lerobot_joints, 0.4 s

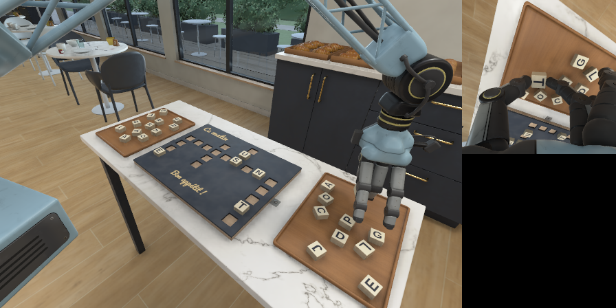R joints 22 58 -41 84 43 54 100, 583 -571 80, 0 -1 -100, -100 -7 0, 26, tips 0 -26 176, 30 114 165, 0 23 178, -30 116 164. Torso joints 546. Camera 58 -404 485, 76 29 -58, 36 -93 1
{"j1.pos": 22.3, "j2.pos": 58.2, "j3.pos": -41.1, "j4.pos": 84.1, "j5.pos": 43.2, "j6.pos": 53.7, "j7.pos": 100.0, "grip.pos": 17, "thumb_x.pos": 0.0, "thumb_y.pos": -26.5, "thumb_z.pos": 176.0, "index_x.pos": 30.3, "index_y.pos": 114.0, "index_z.pos": 165.1, "middle_x.pos": 0.0, "middle_y.pos": 23.1, "middle_z.pos": 177.9, "ring_x.pos": -30.3, "ring_y.pos": 116.4, "ring_z.pos": 163.9, "t1.pos": 545.6}

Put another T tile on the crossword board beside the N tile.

{"j1.pos": 21.9, "j2.pos": 52.0, "j3.pos": -33.5, "j4.pos": 92.1, "j5.pos": 36.1, "j6.pos": 46.7, "j7.pos": 66.3, "grip.pos": 8, "thumb_x.pos": 0.0, "thumb_y.pos": -23.0, "thumb_z.pos": 175.2, "index_x.pos": 30.3, "index_y.pos": 114.3, "index_z.pos": 164.7, "middle_x.pos": 0.0, "middle_y.pos": 18.7, "middle_z.pos": 176.6, "ring_x.pos": -30.3, "ring_y.pos": 114.9, "ring_z.pos": 164.5, "t1.pos": 546.8}
